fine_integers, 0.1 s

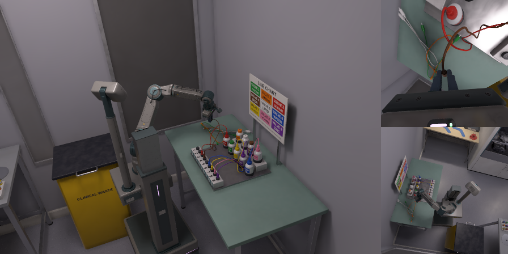R 37 -520 194, 28 -18 -94, -45 84 -29, 13. Base. Camera -1606 340 1295, 78 -33 -53, -44 -89 -9
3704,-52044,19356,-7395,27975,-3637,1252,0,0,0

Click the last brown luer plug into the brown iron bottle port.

-997,-54125,21857,-9626,28468,-4272,0,3,-1,3
